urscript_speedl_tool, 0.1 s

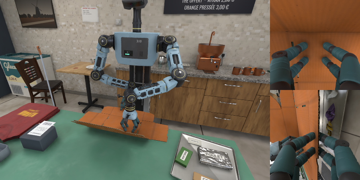R -75 561 882, -25 50 -83, 13 87 48, 0, tips 19 -5 130, 19 8 131, -19 8 131, -19 -5 130. L -22 566 681, 0 100 0, -96 0 27, 30, tips 18 24 131, 19 -23 131, -19 -22 131, -19 23 131. Base. Camera 1364, 1 41 91, 100 -2 0

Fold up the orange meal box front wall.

speedl(in_tool([0.006, -0.105, -0.016, -1.12, 0.02, -0.01]), a=5) # right
rq_move(255) # right
set_thumb([0.000, 0.000, 0.000]) # right
set_index([0.000, 0.000, 0.000]) # right
set_middle([0.000, 0.012, 0.011]) # right
set_ring([0.000, -0.010, 0.010]) # right
speedl(in_tool([0.000, 0.000, 0.000, 0.00, 0.00, 0.00]), a=5) # left
rq_move(180) # left
set_thumb([0.000, 0.000, 0.000]) # left
set_index([0.000, -0.011, 0.002]) # left
set_middle([0.000, 0.000, 0.000]) # left
set_ring([0.000, 0.000, 0.000]) # left
set_base([0.000, 0.000, 0.00])
